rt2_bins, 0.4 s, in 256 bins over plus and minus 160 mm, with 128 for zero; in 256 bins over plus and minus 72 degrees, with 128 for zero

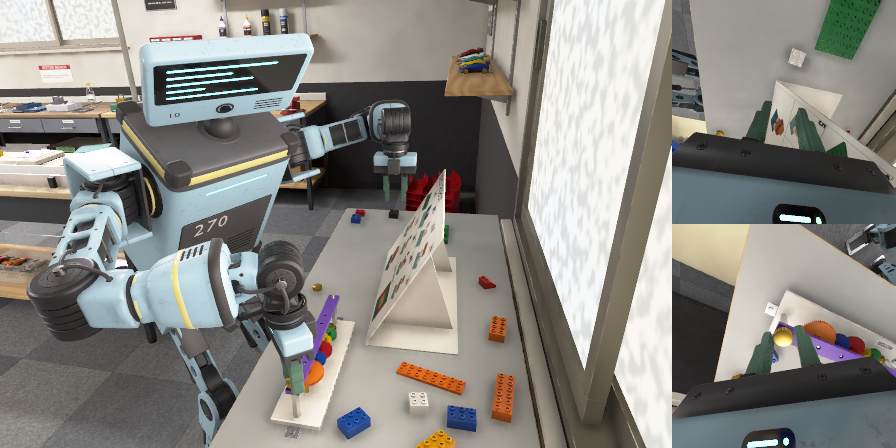R 569 -204 95, 0 1 -100, -92 39 0, 31. L 331 401 181, 0 0 -100, 87 50 0, 34. Base. Camera 1050 -571 638, -64 65 -41, 73 68 -5

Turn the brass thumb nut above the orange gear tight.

0 128 129 128 128 128 218 184 128 128 128 128 128 128 175 128 128 128
